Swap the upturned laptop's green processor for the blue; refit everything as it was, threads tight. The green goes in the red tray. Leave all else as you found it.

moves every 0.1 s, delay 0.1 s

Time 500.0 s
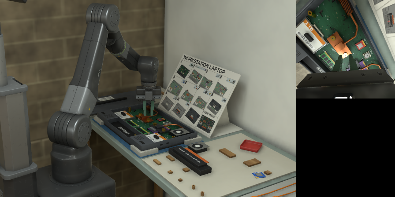C520 R502696730500600500600500502020e459575676

R499511499
R499507499
R500504499
hold
hold
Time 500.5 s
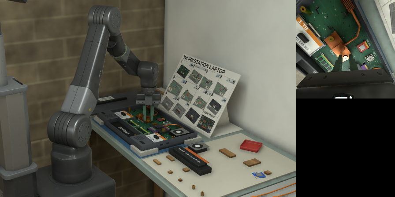C520 R502701730500600500600500502020e460577679

R500499499500500500480
hold
hold
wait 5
R500499499500475500500
R500499499500450500500
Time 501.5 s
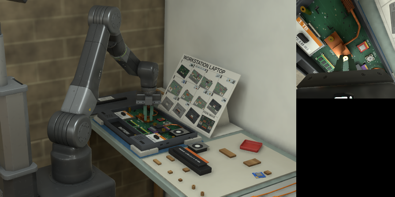C520 R502701730500600500600500502014e460577679

R500499499500441500500
R500499499500440500500
R500499499500440500500
R500499499500440500500
R501499499501440500500
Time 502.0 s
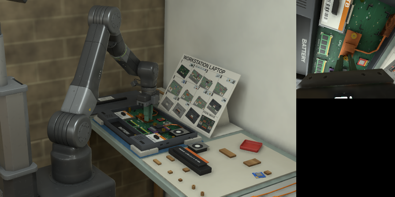C520 R502701730500600500550500587014e460577679

R501499499501440500500
R501499499500440500500
R500499499500440499500
R500499500501440499500
R500499500501440500500
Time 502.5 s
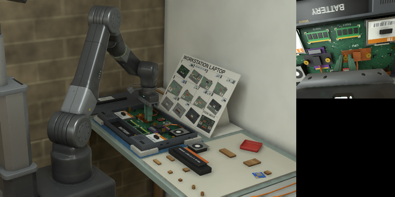C520 R502701730500600500444500583014e460577679

R500499500500440500500
R500499500500440500500
R500499500501440500500
R500499500501440500500
R500499500501440500500
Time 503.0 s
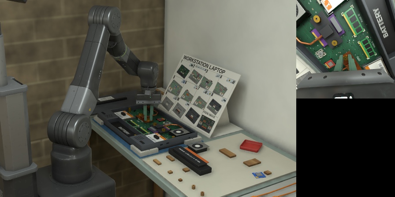C520 R502701730500600500401500485014e460577679

R500499500500440500500
R500499499500440500500
R500499499501440500500
R500499499501440500500
R499499499500440500500
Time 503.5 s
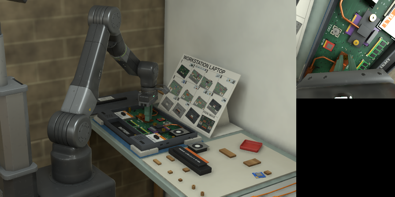C520 R502701730500600500470500404014e460577679

R499499499500440500500
R500499499500444500510
R500499499500465500506
hold
R500499499500498500500
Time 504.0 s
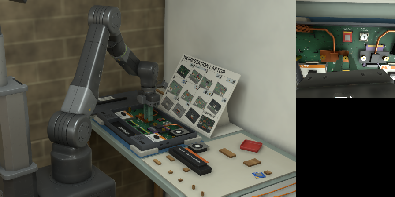C520 R502701730500600500560500420016e460577679

hold
hold
hold
hold
hold
hold
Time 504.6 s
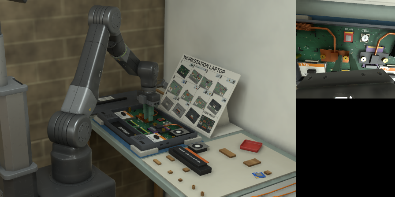C520 R502701730500600500563500423020e460577679

R499499499501504500500
R499499499501525500500
R500499499500548500500
R500499499500558500500
R500500499500559500500
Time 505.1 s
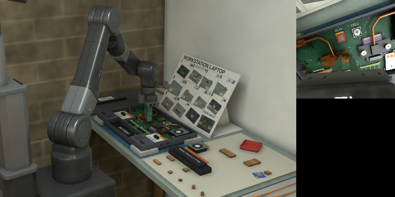C520 R502700730500600500532500405020e460577679

R499499498500560500500
R500499499500560500500
R500499499500560500500
R500500499500560500500
R499499499500560500500
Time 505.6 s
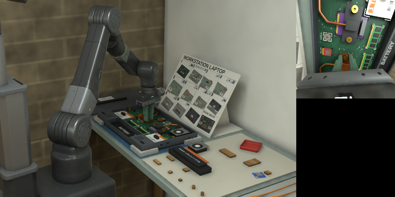C520 R502701730500600500421500438020e460577679

R499499499500560500500
R500499499500560500500
R500500498500560500500
R500499498500560500500
R500499499501560500500
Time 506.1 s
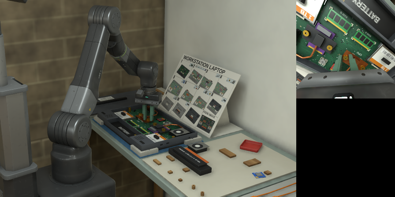C520 R502701730500600500406500534020e460577679

R500499499501560500500
R500499499500560500500
R500499499500560500500
R499500499500560500500
R499500499500560500500
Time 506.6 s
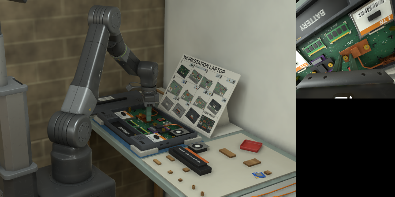C520 R502701730500600500501500600020e460577679

R500499499501559500500
R500499499501559500500
R500499498500560500500
R500499499500560500500
R499499499500556500479
